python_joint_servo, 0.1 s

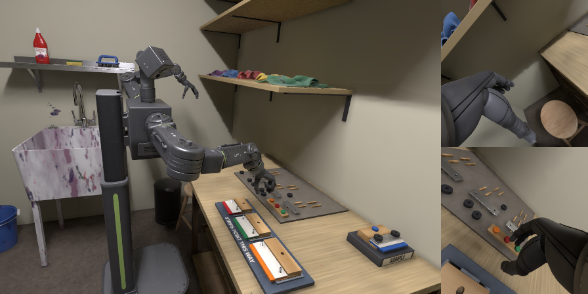R joints 99 94 -109 123 58 -52 44, 443 -392 102, 1 0 -100, 100 -6 1, 38, tips 13 14 104, 20 64 105, 5 65 105, -8 34 55, -18 33 50. L joints 39 119 -16 109 115 -69 10, 378 448 373, 0 0 -100, -100 0 0, 81, tips 13 10 103, 18 -89 104, 3 -90 105, -11 -90 102, -24 -88 86. Torso joints 670. Base. Camera -81 -1096 559, 39 86 -31, 92 -40 6
right.servo_j([1.730, 1.634, -1.908, 2.152, 1.016, -0.909, 0.772])
right.gripper.move(0.038)
right.move_thumb(0.013, 0.014, 0.104)
right.move_index(0.020, 0.064, 0.105)
right.move_middle(0.005, 0.065, 0.105)
right.move_ring(-0.008, 0.034, 0.055)
right.move_little(-0.018, 0.033, 0.050)
left.servo_j([0.677, 2.078, -0.282, 1.907, 2.000, -1.201, 0.173])
left.gripper.move(0.081)
left.move_thumb(0.013, 0.010, 0.103)
left.move_index(0.018, -0.089, 0.104)
left.move_middle(0.003, -0.090, 0.105)
left.move_ring(-0.011, -0.090, 0.102)
left.move_little(-0.024, -0.088, 0.086)
torso.move(0.670)
base.move(0.000, 0.000, 0.000)

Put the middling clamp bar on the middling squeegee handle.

right.servo_j([1.704, 1.393, -1.898, 2.052, 0.964, -0.930, 0.946])
right.gripper.move(0.037)
right.move_middle(0.005, 0.064, 0.106)
left.servo_j([0.676, 2.077, -0.282, 1.906, 2.001, -1.201, 0.173])
